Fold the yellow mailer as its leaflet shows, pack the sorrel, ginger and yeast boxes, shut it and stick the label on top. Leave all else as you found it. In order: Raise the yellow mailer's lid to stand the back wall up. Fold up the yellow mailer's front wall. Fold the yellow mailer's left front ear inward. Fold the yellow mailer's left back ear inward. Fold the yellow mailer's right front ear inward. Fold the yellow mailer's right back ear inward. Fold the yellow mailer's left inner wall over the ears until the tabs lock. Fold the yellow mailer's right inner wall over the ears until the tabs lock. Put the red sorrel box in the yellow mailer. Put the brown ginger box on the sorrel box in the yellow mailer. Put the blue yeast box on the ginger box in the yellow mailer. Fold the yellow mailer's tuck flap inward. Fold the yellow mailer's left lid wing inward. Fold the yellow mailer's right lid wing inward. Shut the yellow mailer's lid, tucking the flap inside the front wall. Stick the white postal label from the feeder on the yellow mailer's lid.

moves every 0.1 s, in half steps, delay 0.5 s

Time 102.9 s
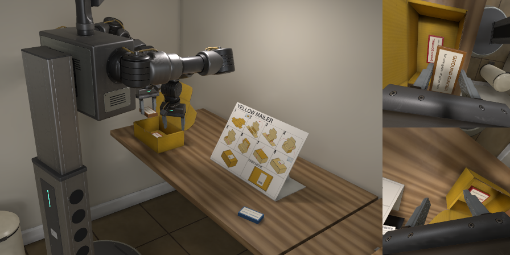C523 R484683665505597523402500519074e533592628 L449680704506599491417500444054e399584740

R500500498
hold
hold
L500498500
hold
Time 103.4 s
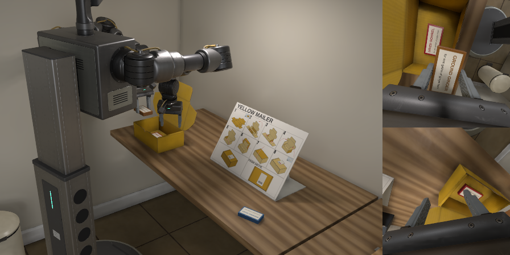C523 R482683669504597524401500514074e532592634 L445680706506599491420500440054e394584740

hold
hold
hold
R525506458499522508496 B500500500
R552512418499542518500
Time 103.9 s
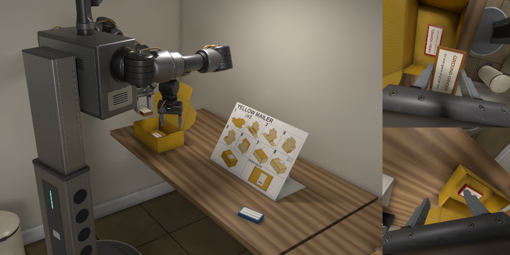C523 R482683669504597524401500515074e532592634 L445680706506599491420500440054e394584740

R566516393500554522500
R568514392500554522500
R564514395497554518500e559512357
R564514397495554516500e547504350
R562514399495554512500
R564514397495554510500
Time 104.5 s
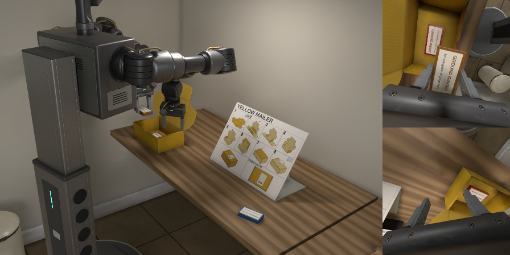C523 R489684659501597523406493533070e543595618 L445680706506599491420500440054e394584740

R566516395495554508500
R568516394492554507500 L508502497
R566514397492554505500 L544516495
R566514397492554503500 L582532492
R570516396490552499500 L589548489
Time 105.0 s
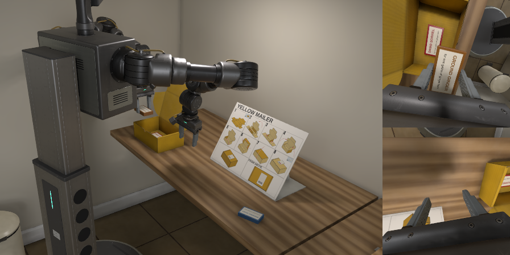C523 R506688632497598521434482573070e554597579 L445680706506599491420500440054e394584740

R572516392490552497500 L575558490
R570514392490552495500 L544570495
R568512392489550491500 L516580499
R566512395487548489500 L500590502
R566512397487548487500 L498588502
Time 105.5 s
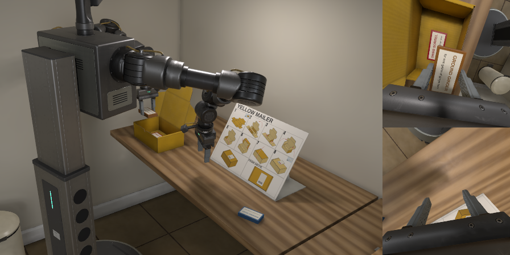C523 R523692605501599516477485596070e550596544 L456684705506599491420499440054e405589734

R570514392485548485500 L500570500
R572516392485544483500 L502546500
R570514392485542481500 L500522500
R564510399486540479500 L498508500500500500517
R539504435491526487500
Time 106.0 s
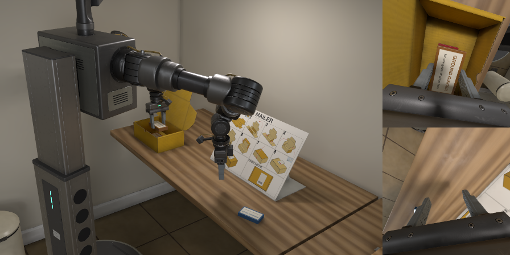C523 R541695577512599503521495598070e541593523 L464704704506599491420499440054e412604728

R516502475496510494500
hold
hold
hold
hold
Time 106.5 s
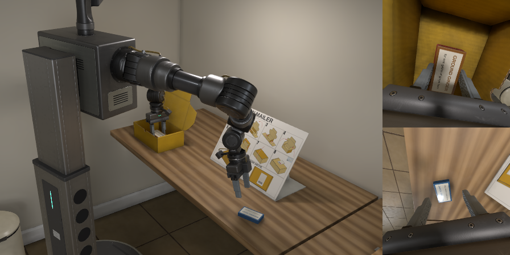C523 R558699551525596484556500583070e536591515 L464713704506599491420500440054e412609727

hold
R506530496 L500472500
R511560489 L500444500
R515576485 L500416500
R517572487 L500410500
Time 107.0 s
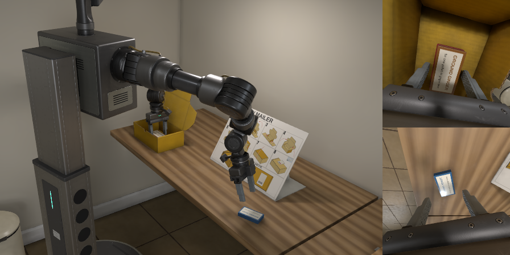C523 R559699549525595483557500582070e536591516 L464713704506599491420500440071e412609727

R513556489 L500436500
R508538493 L498474500500500500500
R504518498
R502506500
hold
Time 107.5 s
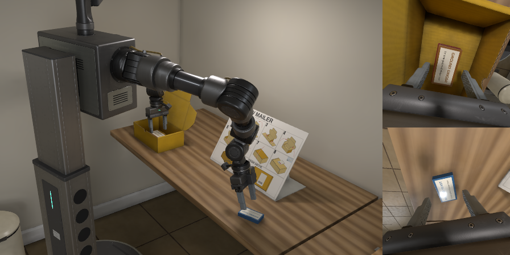C523 R562711547525595482557500582070e540596522 L464701704506599492420500440071e411598730

R500498500500500500477
hold
hold
hold
hold
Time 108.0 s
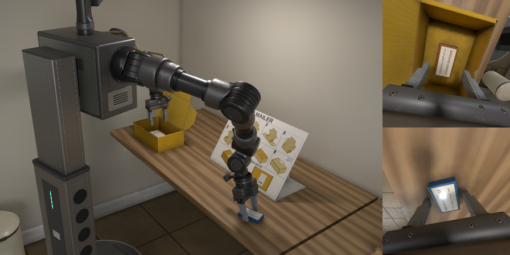C523 R563718546525595483557500582070e541598524 L464695704506599492420500440071e410596731

hold
hold
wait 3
R498472500500500500497 L494486506486472495539
R498444502500498500500 L489474513473444492500
R495430512500488498500 L483468519465432489500
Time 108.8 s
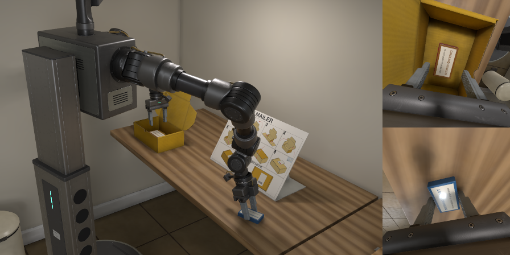C523 R563718546525595483557500582049e541598524 L464695704506599492420500440071e410596731

R488436529500476500500 L482468521463432489500
R477452570500462500500 L484466521461430491500
R468468609500454500500 L488466521461430495500
R458480636500450500500 L490468521462432497500
R455480644500448500500e545524587 L488468523460434495500
R452478636498444500500 L486466525460434495500
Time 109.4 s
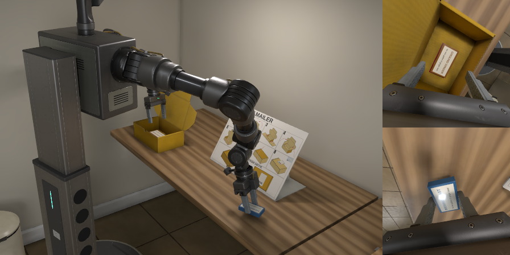C523 R563708548527595484552500585049e538593518 L462690706518596478446491416103e393600739

R454476628500442500500 L484464525458434497500
R453478620500442500500 L486464523456434497500
R453478618500442500500 L486464523456436497500e415520496
R447480614500442500500 L486464525456438497500e419514494
R438482611500440500500 L486462529454438498500
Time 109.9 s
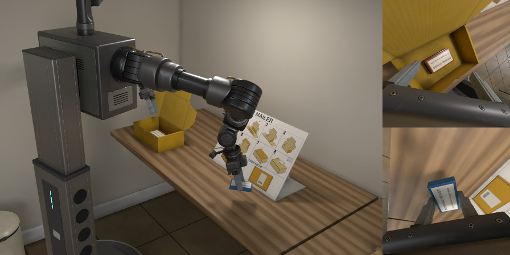C523 R553700577531595496513500599049e546597533 L458682712541584464501460408110e369606745

R432484608500440500500e518506599 L484464529452438496500
R430482606500438502500e510500600 L484462529450438496500
R428484604500436502500e504500598 L482462531449440494500
R424486604500436500500 L482460531447442494500
R422490602502438500500 L483460533447444492500
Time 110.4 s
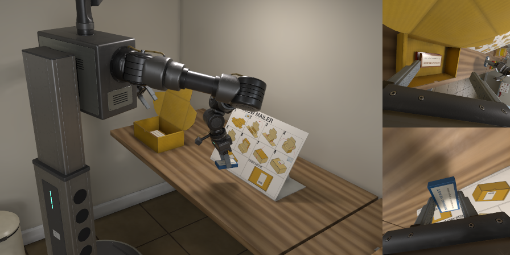C523 R540694608529595512461500592049e553601557 L455672718564569465545430445110e347611743

R420494602500440500500 L483462533449446492500
R415496597500440502500 L488476521467464494500
R411496593500442502500 L494490506
R411496591502442500500e469506597
R413498591502442500500e463504595 L502500500
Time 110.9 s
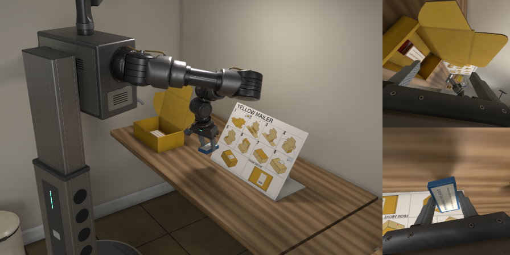C523 R522691635518595525418501557049e553602583 L450662726582552477555417509110e330615739

R413498593500444500500e459504593
R415500595500446502500e451506590
R417502595500448500500
R421504594502450500500
R423504596502454500500
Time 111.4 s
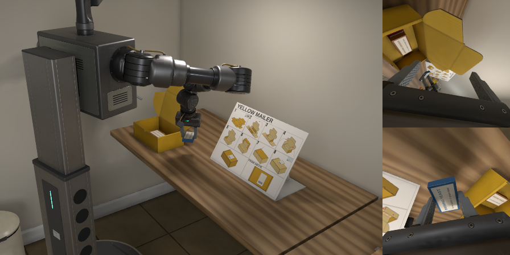C523 R500690659503595531400500508049e546604609 L448658730588545486547419535110e325616737

R425506598500460502500
R429506598500466500500
R439506591502472500500
R460502559502482500500
R488500521
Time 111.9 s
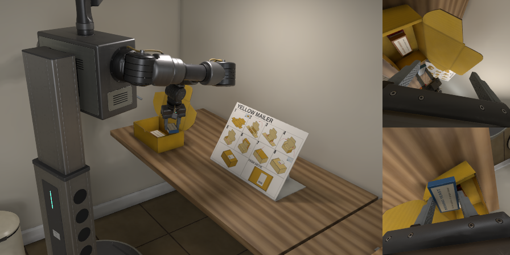C523 R478690684488595528408500461049e531606632 L448658730588545485548419535110e325616737

hold
hold
hold
R500546500
R500588500
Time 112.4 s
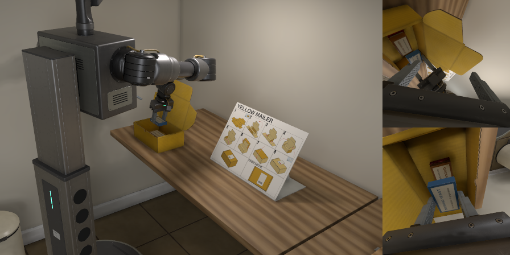C523 R463692704482595524420500440049e517606646 L448658731588545485547419535110e325616737

R500588498
R502556500
R500524500
R500510498500502500517
hold
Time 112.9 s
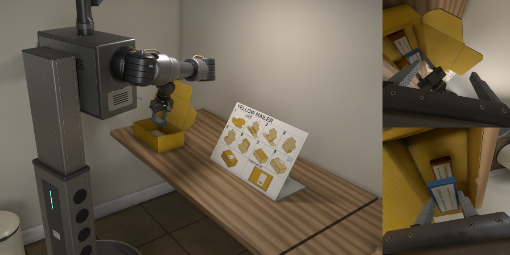C523 R464698704482595525420500440049e516612645 L448658730588545485548419535110e325616737

R500500500500500500500
hold
hold
hold
R500462500
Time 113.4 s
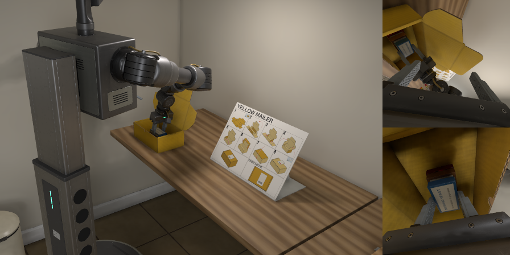C523 R464708704482595525419500441054e514617644 L448658730588545485548419535110e325616737

R502428500500504500500 L508496497
R504426496496520506500 L546482494
R503452488493538515500 L589468489
R510478479490554521500 L617458487
R516492473488564525504 L621460485500500500500e616496523
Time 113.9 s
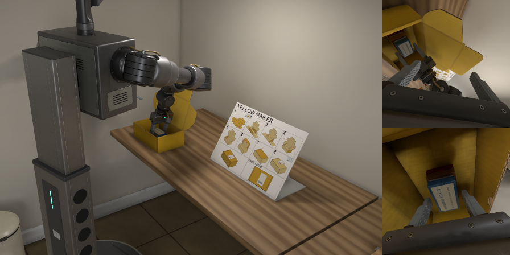C523 R464706704482595525420500441066e514616645 L448658730588545485548419535110e325616737

R518498471486568525500e533522461 L607474484
R514496471486570525500e529522462 L591494485
R510496473486568525500e527522462 L571522486
R510498473486568525500 L555542490
R512498475486568525500 L532536494
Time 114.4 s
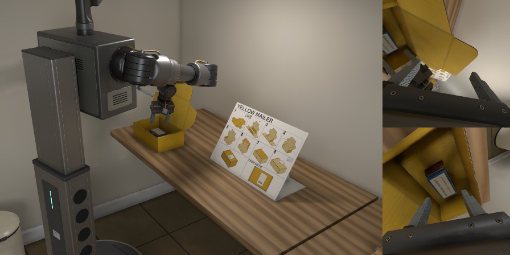C523 R466695700479594526405486473066e521613640 L470651728588545485547419535110e346617742

R514496475486568525500 L512514497
R512496473484566525500
R512496473484568527500
R512498473484568527500
R514498475484568527500
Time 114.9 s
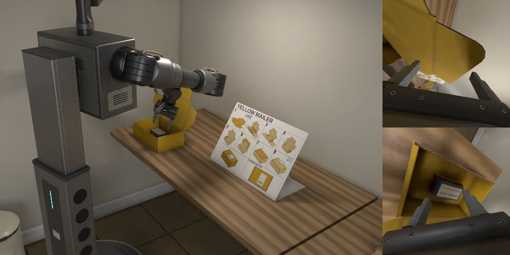C523 R469694694474592529413465535070e528619630 L487656725588545485548419535110e363621741

R514496475482566527500
R512496473482566527500
R512496475482566527500
R514498473482566527500
R514498475484566527500
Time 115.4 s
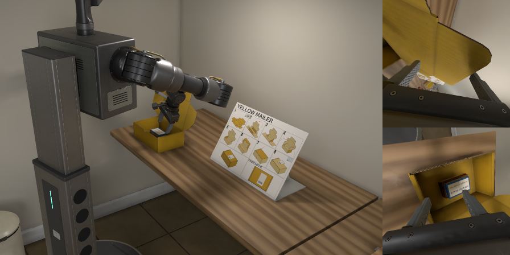C523 R473693687471590533459457581070e533626619 L487656725588545485547419535110e363621741

R514496475484566529500e513510459
R514496473482566529500
R516496471482566529500
R514498471482566529500
R510500477484562529500
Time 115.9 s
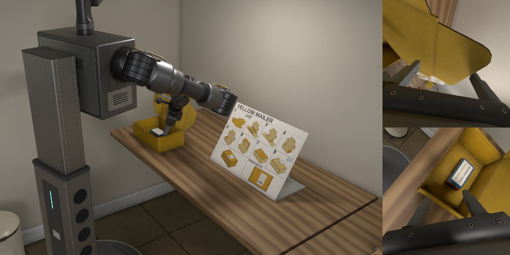C523 R476692680470588537521469593070e536630608 L487656725588545485547419535110e363621741

R498520498490542521500
R487540517495520510500
R485534517
R493514509
R500502502500500500500
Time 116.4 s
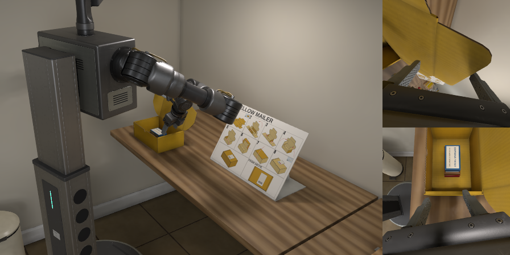C523 R480691673470586541575495566070e539633597 L487656725588545485547419535110e363621741

hold
hold
R498510500
R498520500 L500504500
R498526502500498500500 L496520498502500496500
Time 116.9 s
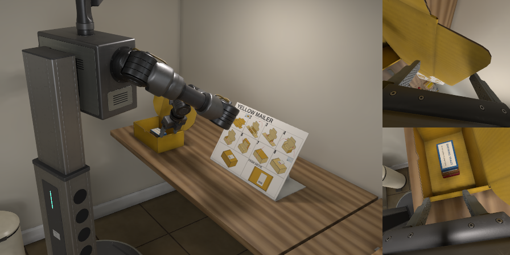C523 R478697676469586542580500559070e536638598 L487656725588545485547419535110e363621741

R498522502 L492534495507500489500
R498522500 L487532493520500472500
L485518493531500458500
L471524484526500468500
L458532475511498487500
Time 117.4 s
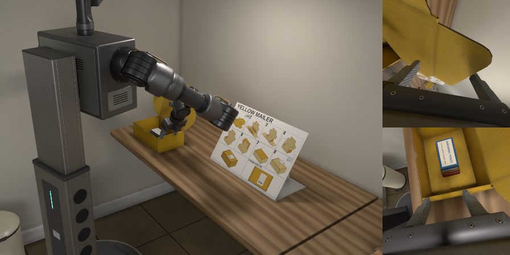C523 R477699676469585542580500560070e536639597 L487657725588544485546418534110e363622740

L454544471
L454560471
L460562477
L469554482498500504500e475514488
L471558488496500506500
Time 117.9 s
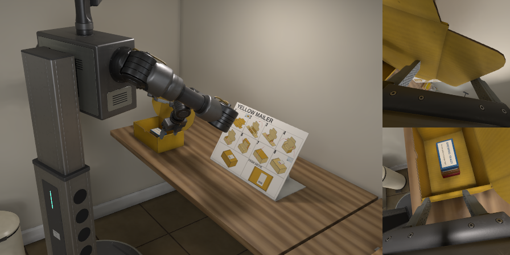C523 R477699676468585543580500560070e535640596 L482658721598521492522404518110e352636734

L476560496495500508500
L488562505493500509500
L499562510493500509500
L505544510495500508500
L503522508
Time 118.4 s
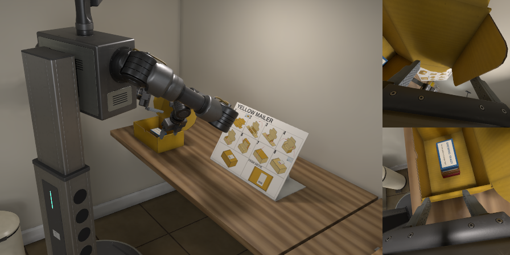C523 R477699676468585543580500560070e535640596 L472671714597524492525405519110e344640730

hold
hold
L462494475
L424486452498498502460
L405500467498500502460
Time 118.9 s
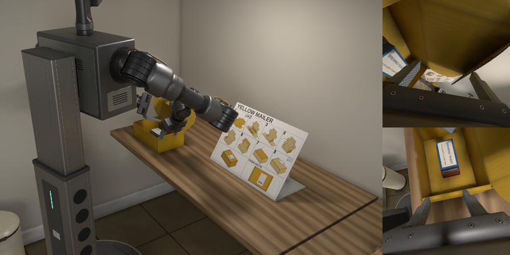C523 R477699676468585543580500560070e535640596 L471681714596528491529407522110e345643728

L408520505500500500460
L416528551502500502460e430460499
L424524580504500506460
L442504607511498511460
L461492623515498515460
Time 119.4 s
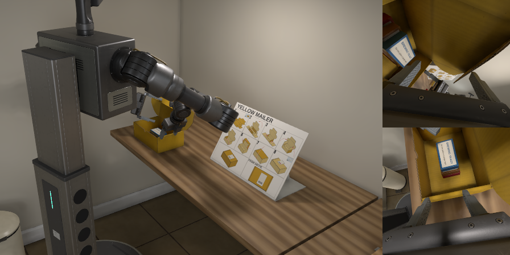C523 R477699676468585543580500560070e535640596 L459680708595529491530407522093e333642726

L483476638517498515464
L495472643517496517500
L507472640517496517500
L518476625517496517500
L530482598515498515500
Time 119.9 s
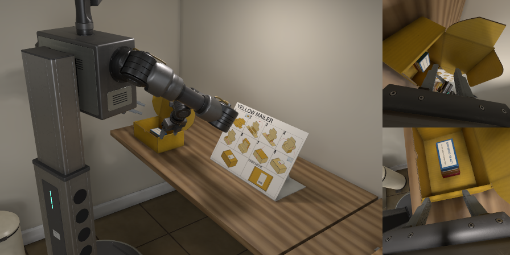C523 R477699676468585543580500560070e535639596 L441683728593535495536408516021e320629729

L538492571513498513500e554482526
L549510540509498507500e558498520
L558524520504498504500
L566538495
L567542479
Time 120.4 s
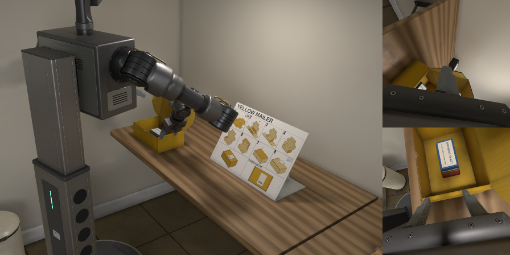C523 R477699676468585543580500560070e535639596 L444675762587548503548413502000e328620736

L535526459
L496500446
L465486442
L456488445
L460494445
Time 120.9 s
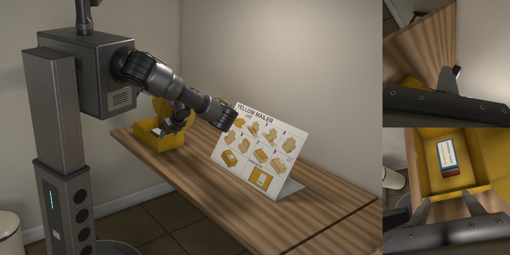C523 R477699676468585543580500560070e535640596 L458681763586551505551414500000e343624739

L465502440
L473510436
L481516433
L499518436
L519518440e516520495
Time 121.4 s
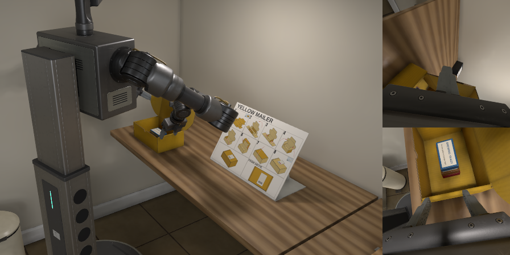C523 R477699676468585543580500560070e535640596 L451680747586551506551414500000e333624736

L542512449
L555508462
L564508465
L565510465
L564512475
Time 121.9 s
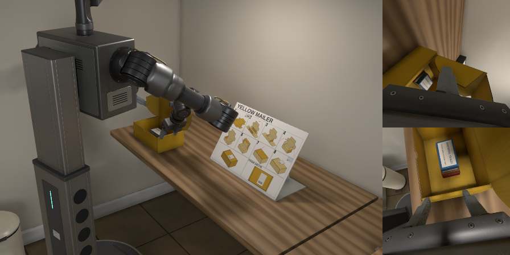C523 R477699676468585543580500560070e535640596 L449682732586550506551414500000e329628733

L562514493
L555514512
L546512521
L527508518
hold
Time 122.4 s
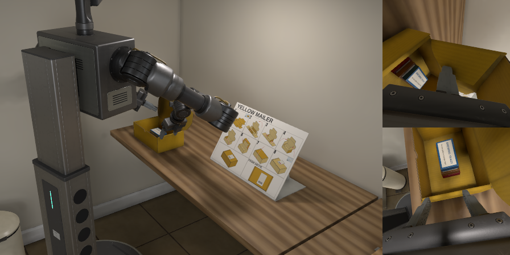C523 R477699676468585543580500560070e535639596 L464684723586551506551414500000e343635733

hold
hold
hold
hold
hold
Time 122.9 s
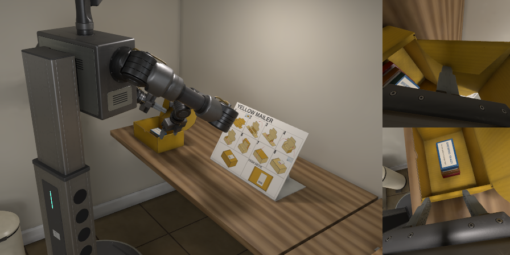C523 R477699676468585543580500560070e535639596 L473686725586551506551414500000e352637733

hold
hold
hold
hold
hold
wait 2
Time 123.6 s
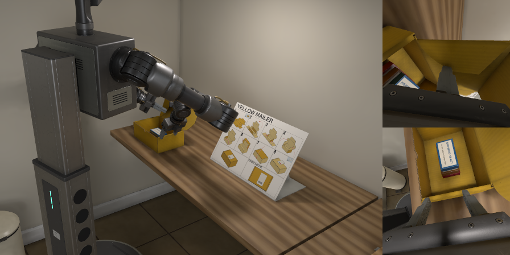C523 R477699676468585543580500560070e535639596 L472686725586551506551414500000e352637733

hold
L502506506
hold
L502506506
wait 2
L498502500
L475498482
L447494462e450494498
L418496448e425494494
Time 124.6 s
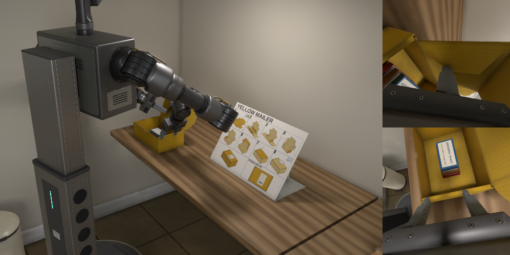C523 R477699676468585543580500560070e535639596 L473687725586551506551414500000e352637733

R500518500 L406500447498500502500
R502500496 L413508469489498509500
R507478491498498496500 L435510495477494520500
R521454482512494493500 L459512519464490533500
R538442475527488490500 L472514530455486544540
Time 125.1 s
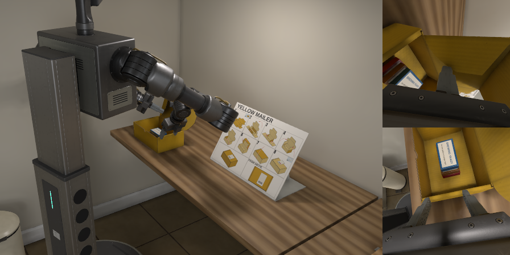C523 R477699676468585543580500560070e535640596 L465686720586551506551414500000e343636732

R551452480545482483500 L477514536452484548540
R556464494554478474460 L477514536450484550540
R558470502557482463460e499512380 L477512536448484552540
R562470501555488456460 L475510538448484552540
R566470497548496446460 L475508538448484552540
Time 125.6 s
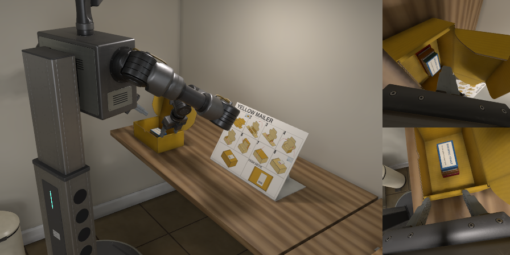C523 R481692673470583548577492563070e540636590 L447688718574567498566428522000e336627736

R570470495538502441460 L476510530452484548528e583470514
R572470492525508436500 L494524506466490533500
R573470490515514431500 L511542487483496515500
R571474490501516434500 L511546483
R568478493492516442500 L503536492500498502500
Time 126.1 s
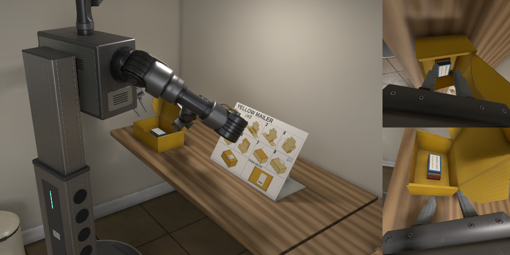C523 R495684672483563576559446559033e539639562 L441691725545585474581473552049e352616742

R553492512491512465500 L502526498
R535512537 L502522498
R521534567 L502524500
R504548578
R472530554500500500500
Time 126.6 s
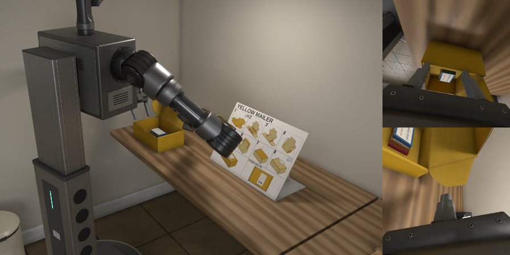C523 R515676670525551582518414548000e532646554 L441699726531586458580500560070e363618742

R447502516
R433488489e465534509
R434488479
R427496486 L502524498
R425502494
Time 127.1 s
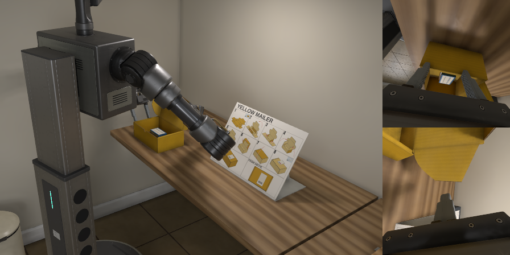C523 R519682682530551581515414548000e527654566 L441700725531585458580500560070e364619742

R426510500
R430516503
R435518519
R445518538
R462512557
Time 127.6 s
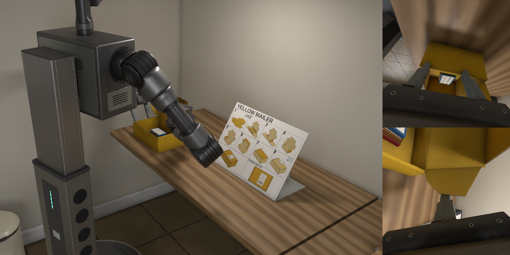C523 R502680678530550581515414548000e513666567 L441700725531585458580500560070e364619742

R477508568
R484506573
R484508573
R495512571
R509514565
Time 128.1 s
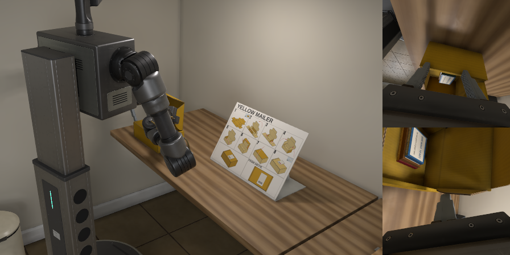C523 R486683682530550581515414548000e491677576 L441700725532585458580500560070e364619742

R526514552
R531512538
R524510520
hold
hold
